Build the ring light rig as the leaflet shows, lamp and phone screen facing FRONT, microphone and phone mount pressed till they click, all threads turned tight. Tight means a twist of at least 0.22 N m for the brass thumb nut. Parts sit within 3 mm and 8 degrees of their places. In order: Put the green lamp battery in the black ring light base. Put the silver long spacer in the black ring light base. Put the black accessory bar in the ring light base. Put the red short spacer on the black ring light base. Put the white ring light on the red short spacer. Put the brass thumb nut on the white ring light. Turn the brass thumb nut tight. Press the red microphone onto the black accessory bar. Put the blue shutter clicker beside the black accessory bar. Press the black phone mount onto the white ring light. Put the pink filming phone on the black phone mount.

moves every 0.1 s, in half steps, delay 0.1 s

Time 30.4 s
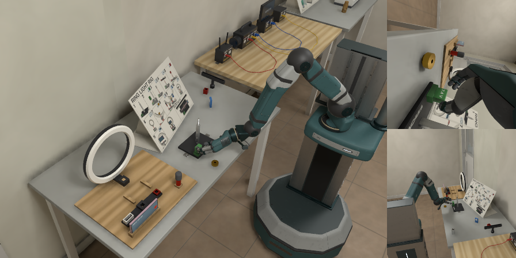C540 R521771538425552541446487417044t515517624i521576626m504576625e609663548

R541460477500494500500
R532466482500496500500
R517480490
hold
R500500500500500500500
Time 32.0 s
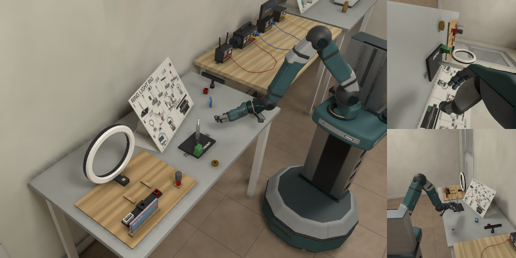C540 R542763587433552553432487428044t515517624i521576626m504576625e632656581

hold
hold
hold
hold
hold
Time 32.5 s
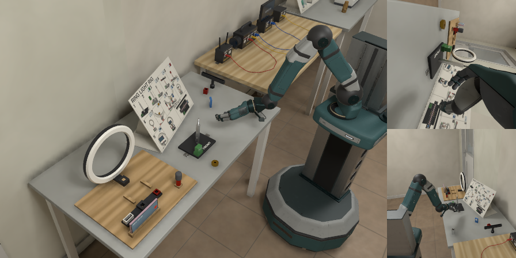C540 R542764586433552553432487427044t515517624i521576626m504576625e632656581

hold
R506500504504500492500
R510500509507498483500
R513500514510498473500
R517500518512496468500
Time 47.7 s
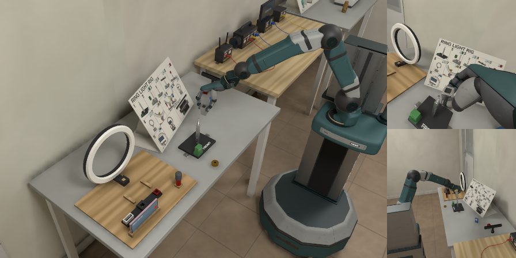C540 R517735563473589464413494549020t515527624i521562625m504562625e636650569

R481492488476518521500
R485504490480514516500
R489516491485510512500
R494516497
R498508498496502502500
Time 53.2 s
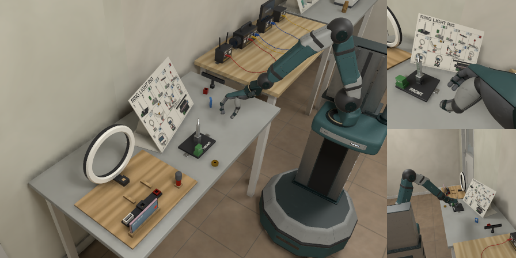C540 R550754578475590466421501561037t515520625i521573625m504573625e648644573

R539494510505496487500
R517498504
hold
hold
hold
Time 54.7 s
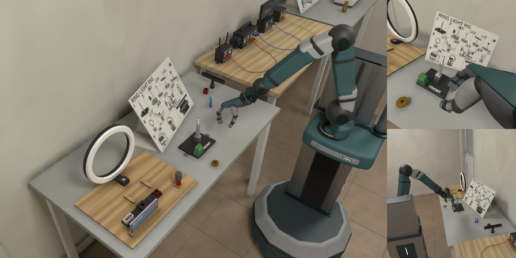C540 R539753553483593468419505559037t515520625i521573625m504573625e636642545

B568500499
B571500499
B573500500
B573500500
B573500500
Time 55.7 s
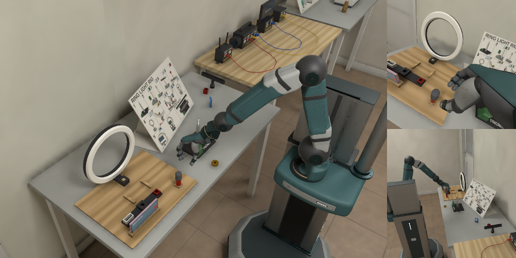C540 R496753494483593469420505559037t515520625i521573625m504573625e592642485

B551500500
B545500500
B538500500
B531500500
B523500500
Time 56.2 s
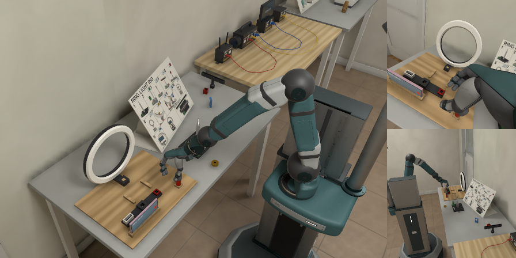C540 R483753476483593469420505559037t515520625i521573625m504573625e580642469

B515500500
hold
hold
hold
hold
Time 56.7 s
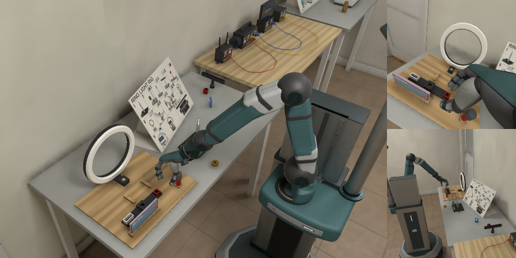C540 R480753472483593469420505559037t515520625i521573625m504573625e576642464

hold
hold
R482520504t500497500i500504500m500504500
R461542507500500502500
R441562511m500503500
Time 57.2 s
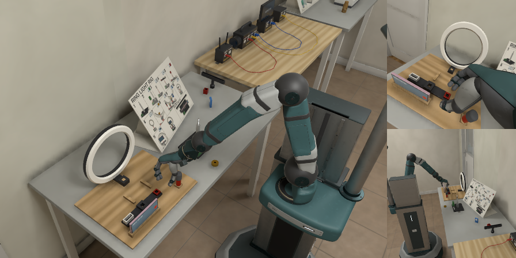C540 R476757473483593469420505559042t515519625i521575625m504576625e570644465

R437566511500500504500
R445558510
R459542509
R479524507500502502500
hold
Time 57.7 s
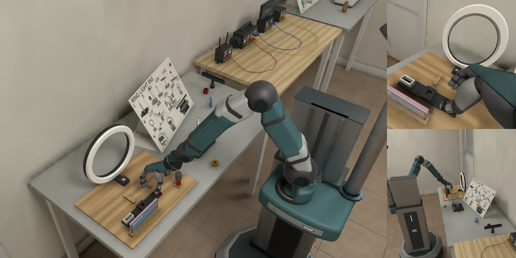C540 R464769475482593469420504559044t515518625i521576625m504577625e554652468

R498500502
hold
R500500500
hold
R500502498500500500500
R491518489498500496500
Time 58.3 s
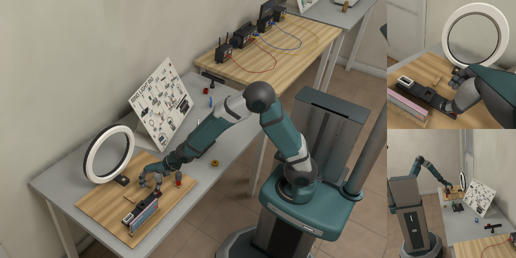C540 R464770475481593469420504560044t515518625i521576625m504577625e553653468

R481534476495498495500
R481540472497498494500
R485536476498496496500
R489530477
R490524479500496500500
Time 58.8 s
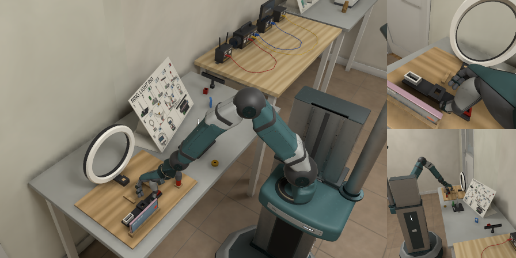C540 R460778470486593466419508558044t515518625i521576625m504577625e546657467

R495516489
R499506494
hold
hold
R500500500
hold
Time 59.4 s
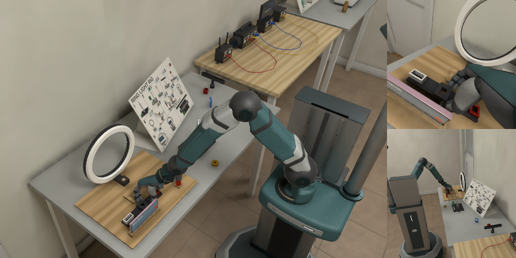C540 R459781467486593466418508556044t515518625i521576625m504577625e543660466

hold
R498500496
R495502495500498500500
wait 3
Rt500506500i500496501m500496501
hold
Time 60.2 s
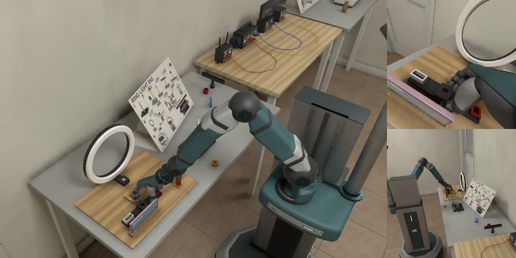C540 R458781467486593466417508556042t515519625i521576625m504576625e543660466

R500500498t500506500i500495500m500495500
Rt500505500i500493500m500494500
Rt500500499i500493500m500499500
R500500500t500505499i500496499m500499499
Rt501516496i500493497m500497498
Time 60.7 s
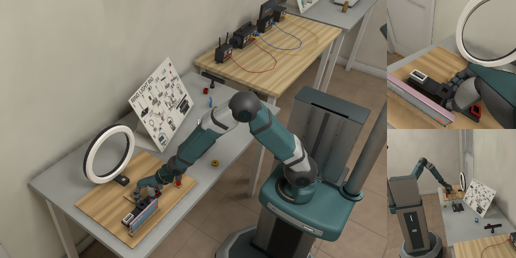C540 R458781466486593466417508556034t515522624i521569626m504571625e543660466

Rt502525493i500488496m500493498
R500490502t503524493i499486496
R500474504500502500500i499485496m500492498
R501460506
R503450508
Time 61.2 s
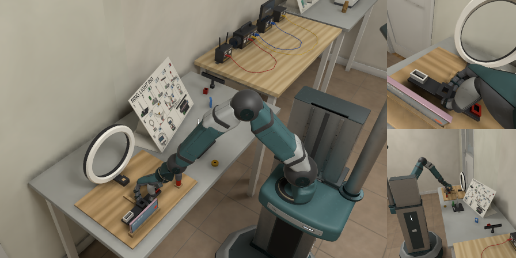C540 R458777467486593466418508556031t515525624i521570625m504571625e546658466

R505446511500502500500
R508442513
R509446511500502500500
R507456509500502500500
R505472505
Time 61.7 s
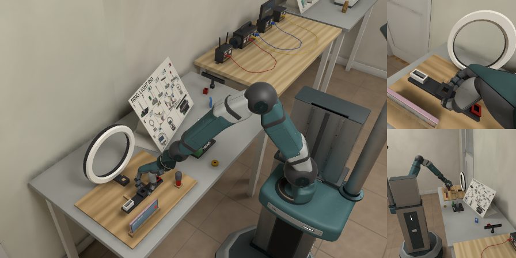C540 R460763470485593466419508558031t515525624i521570625m504571625e555651466

R500486502
R500494500
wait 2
R500500500
hold
R502498500502498498500
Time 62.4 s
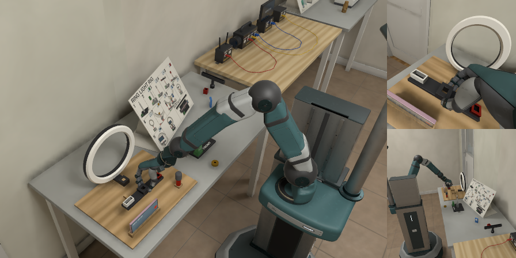C540 R460761470485593466419508558031t515525624i521570625m504571625e557650466

R504492498505492495500
R507484495509484491500
R511480493513478488500
R513476492514474486500
R513476490514472484500
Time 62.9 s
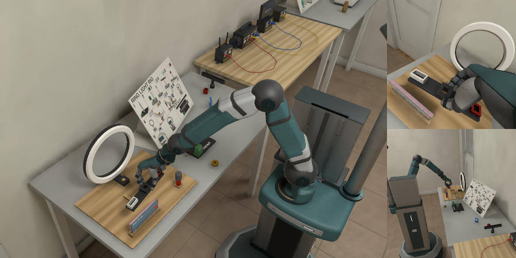C540 R463758470495596472413510548031t515525624i521570625m504571625e558649465

R513476490514470484500
R513476490514470484500
R515476490514470484500
R513476490513470486500
R513476490513470486500
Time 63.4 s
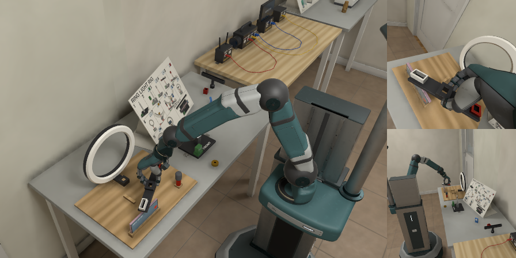C540 R467752468515598487405518525031t515525624i521570625m504571625e561648464

R513478490512470484500
R515480490510468485500
R515480490511468487500
R515480492509468487500
R515480492508468485500
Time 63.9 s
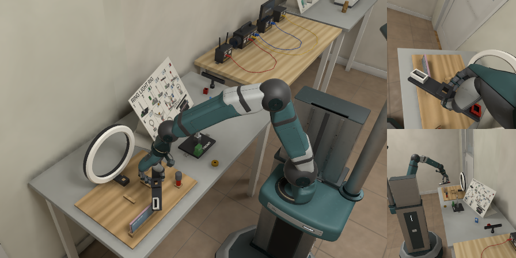C540 R472746467528596504404528499031t515525624i521570625m504571625e563647463

R515482490508468485500t501522494m501492497
R513484490509468487500
R515484492507468487500
R515484492506468485500
R515484492506468485500
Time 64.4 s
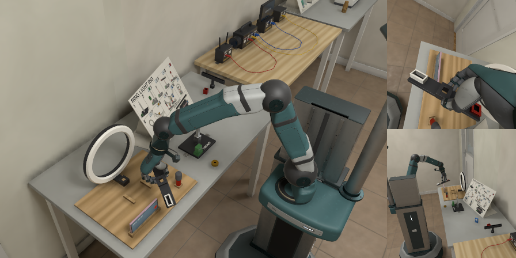C540 R476742465536591521412541474031t515525624i521570625m505571625e562647462

R515486490505468487500
R517486492505468487500
R517486492504466485500
R515486492504466485500
R515486492503468488500
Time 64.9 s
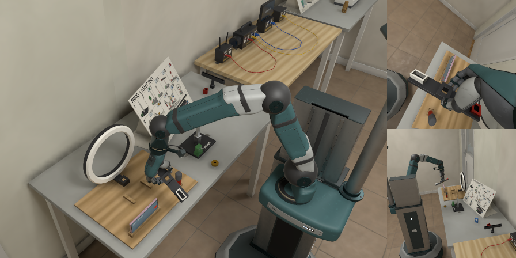C540 R481738464538585537430553452031t515525624i521570625m505571625e562647461

R517486494503468488500
R517486494501468488500
R513488494501474490500
R510492497501482492500
R506494499499490494500
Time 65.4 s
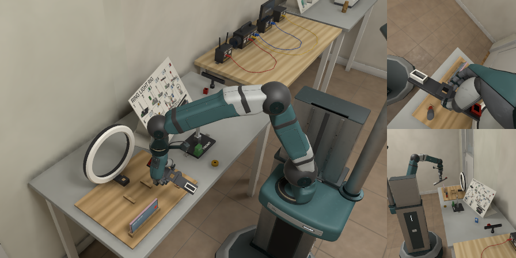C540 R484734463535581548451559436031t515525624i521570625m505571625e562647460

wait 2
R500500500500500500500
hold
B500500505
B500500520
R500500498 B500500538
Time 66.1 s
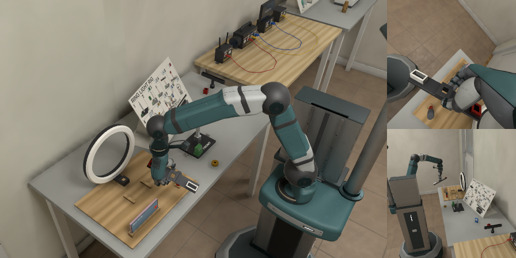C540 R485734462534580549455560434031t515525624i521570625m505571625e561647459

R502500496 B500500550
B500500551
R500498500500498500500 B500500541
B500500523
R500500502500500500500 B496500507
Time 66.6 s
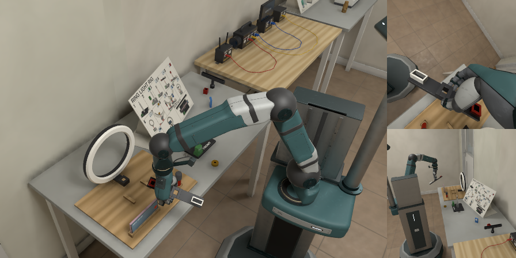C540 R488734442526580555466560428031t515525624i521570625m505571625e564647452

R500500502 B488500499
B476500499
B465500499
B454500500
B446500500
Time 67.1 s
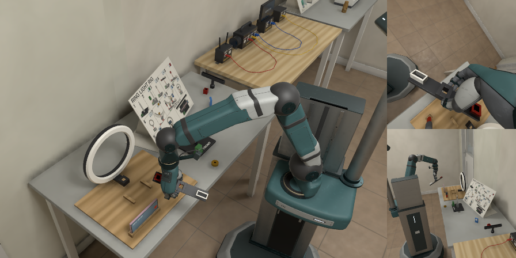C540 R493734452526580555466560428031t515525624i521570625m505571625e568647460

B440500500
B435500500
Rt503522493m500492497 B433500501
B432500501
B434500501
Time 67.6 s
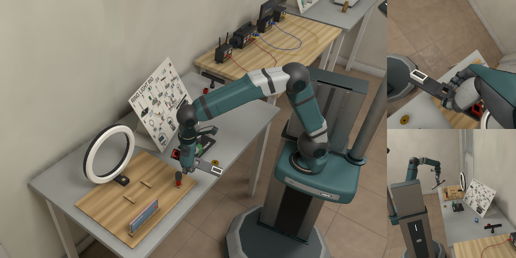C540 R508734482526580554466560428031t515525624i521570625m505571625e583647488

B438500500
B444500500
B451500500
B460500501
B471500501
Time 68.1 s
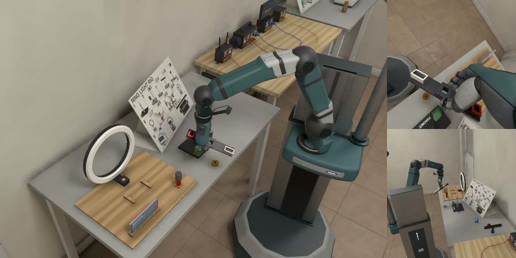C540 R522734509525580554466560428031t516525624i521570625m505571625e597647517

B483500500
B494500498
B500500488
B501500472
R500500502 B500500455
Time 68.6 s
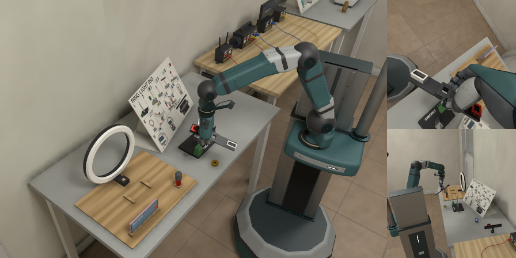C540 R523734518527580554464560429031t516525624i521570625m505571625e600647525

R500500504 B500500443
R500500502500502500500 B500500434
Rt501522494 B500500430
R500498502 B500500432
B500500438
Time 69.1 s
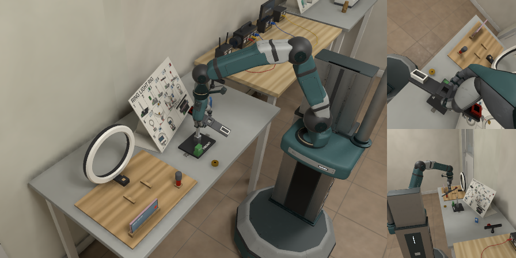C540 R521734547540580545448560440031t515525624i521570625m505571625e596647537

B500500449
R499500498 B500500463
B500500481
hold
R499500498500498500500
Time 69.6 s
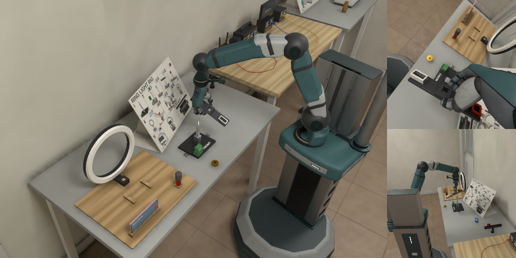C540 R522734562545580541441560446031t515525624i521570625m505571625e596647542

hold
hold
hold
R499500498499492498500
R497500497498484494500
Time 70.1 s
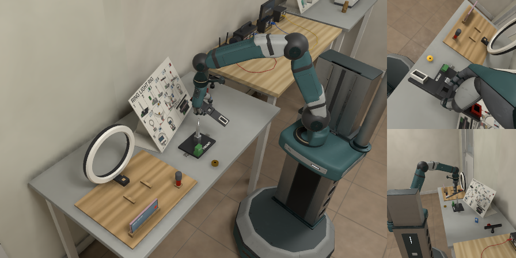C540 R521734561544580541442560445031t515525624i521570625m505571625e596647542

R494502496497476491500
R494502496496472489500
R492502496496468487500
R492502496496466487500
R492502496494466487500
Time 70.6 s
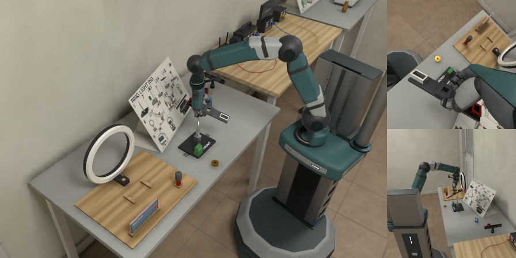C540 R520734560540577549463563431031t515525624i521570625m505571625e591650542

R494502496494466487500
R494502496494466487500
R494502494492468488500
R492500494492468488500
R492500496491468486500
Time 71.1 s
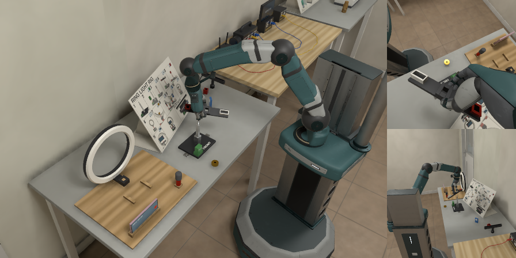C540 R518735560532576556494561421031t515525624i521570625m505571625e585654542

R495502497489466487500
R494502496490468489500
R494500496488468489500
R492500496487468487500
R492502496487468486500
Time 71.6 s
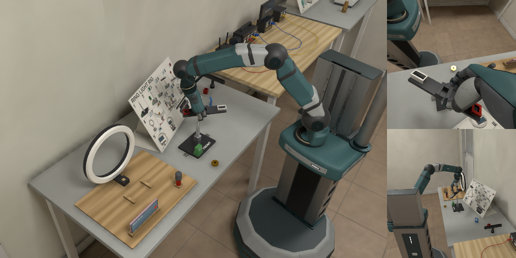C540 R515735559523580556528550418031t515525624i521570625m505571625e578659542

R492502494487470487500
R492500494485470488500
R492500496484470489500
R493502498483470487500
R492502496483470487500
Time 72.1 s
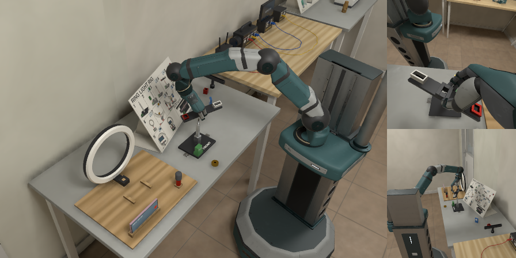C540 R513736558517585550556534424031t515525624i521570625m505571625e572665542

R492500496481470487500
R492500496482472489500
R492500496482472489500
R492502496481474487500
R493514498484480491500
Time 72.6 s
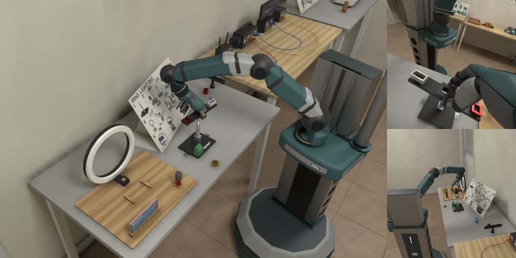C540 R511736557515591539577514438031t515525624i521570625m505571625e566671542

R495522497489486493500
R497518497494492496500
R499508498
hold
hold
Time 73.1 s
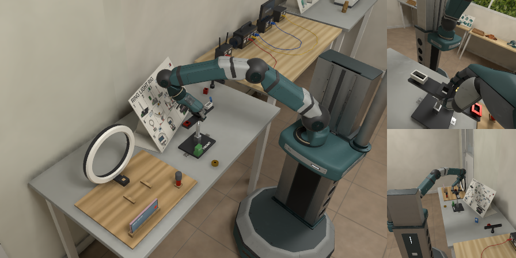C540 R510740556516592535581508442031t515525624i521570625m505571625e564674542

hold
R500518500
R500536500499500498500
R500546500
R500544500
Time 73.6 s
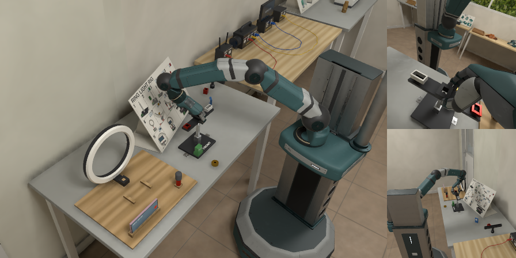C540 R510746556517592535581507442031t515525624i521570625m505571625e563676542

R500532500
R500520500
R500510500
R500506500
hold
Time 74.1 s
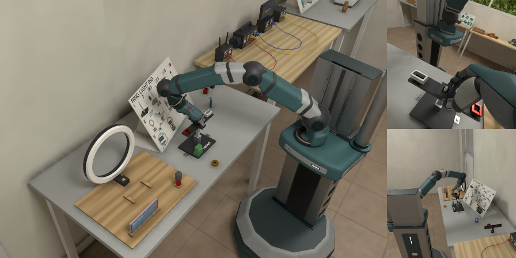C540 R510752556516592535581507442031t515525624i521570625m505571625e562678543

hold
hold
R500524500
R500548500
R500562500
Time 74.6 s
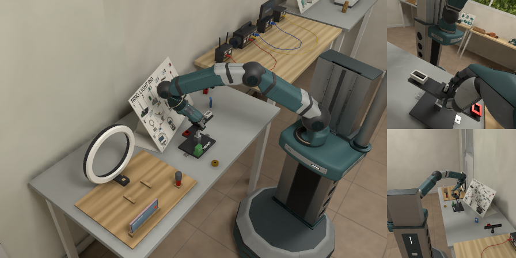C540 R510755557517592535581507442031t515525624i521570625m505571625e561678543

R501562497
R502552499
R500536500
R500518500
hold
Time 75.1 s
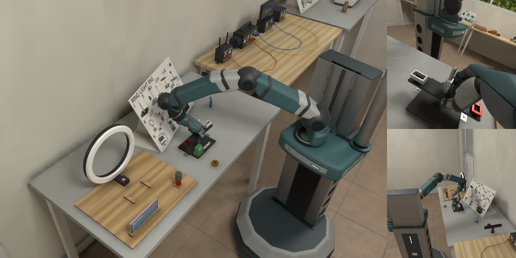C540 R511769556517592535581507442031t515525624i521570625m505571624e558684543

hold
Rt500517496i500489498m500494499
Rt500506499i500496500m500498500
Rt500499500i500501500m500501500
Rt500497500i500503500m500503500
Rt500495500i500505500m500505500
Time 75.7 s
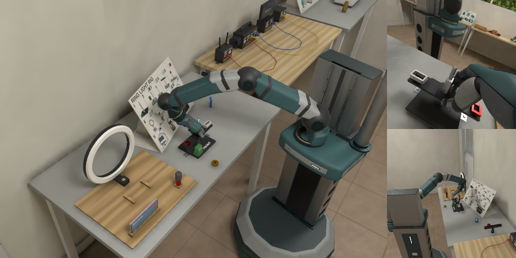C540 R510768556516592535581507442033t515524624i521571626m504572625e558684543

Rt500491500i500508500m500509500
Rt500493500i500505500m500504500
Rt500496500
R499496498
R496478493500498500500
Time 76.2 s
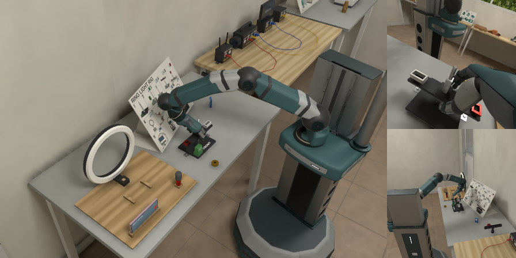C540 R510769556516592535581507442049t515515624i521579626m504579625e558684543

R492456484500496500500
R490440478500494500500
R490434476500494500500
R491438480500496500500
R495450485
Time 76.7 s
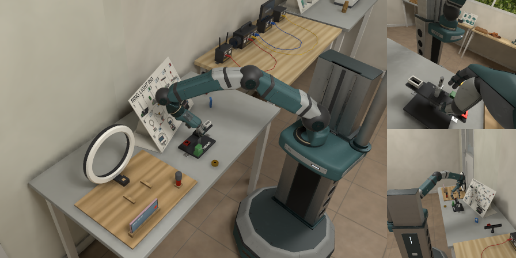C540 R508757552515592535583507445049t515515624i521579626m504578625e560681540

R497470492500498500500
hold
hold
hold
hold
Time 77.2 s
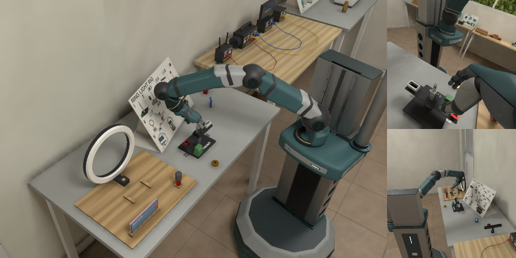C540 R508750550514592536584508447049t515515624i521579626m504578625e561679539

R505486509503508503500t500502500i500499500
R511472520509514508500t501508499i500495499m500498500
R518458530513522513500t500502500i500499500m499500500
R520450535514526516500t501509499i500495499m500497500
R523446537515530518500t500498500i500501500m500499500
